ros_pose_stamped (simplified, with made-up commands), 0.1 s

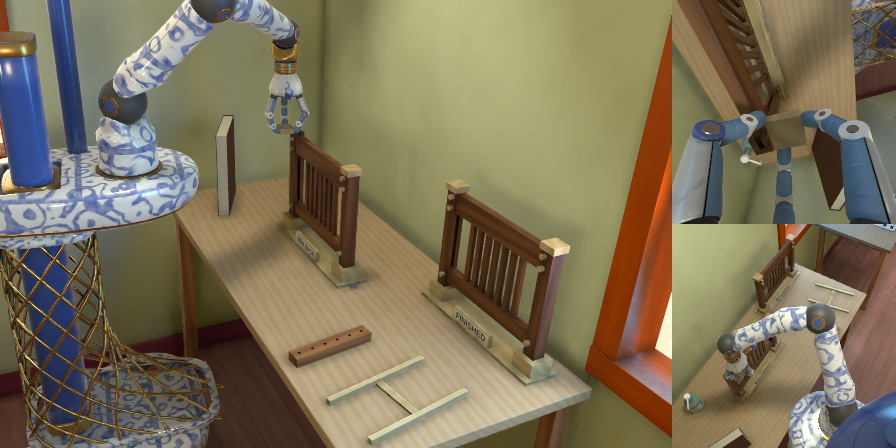R 483 94 1030, 1 -1 -100, -77 64 -1, 44, tips 0 -31 146, 26 14 146, -25 15 146. Base. Camera 6 -1686 1635, 30 85 -44, 95 -32 4
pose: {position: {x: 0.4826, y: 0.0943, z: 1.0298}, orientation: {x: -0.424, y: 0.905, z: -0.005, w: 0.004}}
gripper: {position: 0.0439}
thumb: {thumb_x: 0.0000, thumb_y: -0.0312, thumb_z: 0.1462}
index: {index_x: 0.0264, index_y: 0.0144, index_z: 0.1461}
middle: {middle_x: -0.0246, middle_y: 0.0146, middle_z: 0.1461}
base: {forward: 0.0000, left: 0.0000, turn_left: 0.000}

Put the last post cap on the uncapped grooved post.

pose: {position: {x: 0.4969, y: 0.1076, z: 1.0386}, orientation: {x: -0.432, y: 0.902, z: -0.004, w: 0.000}}
gripper: {position: 0.0291}
thumb: {thumb_x: 0.0000, thumb_y: -0.0219, thumb_z: 0.1437}
index: {index_x: 0.0160, index_y: 0.0070, index_z: 0.1421}
middle: {middle_x: -0.0130, middle_y: 0.0080, middle_z: 0.1418}
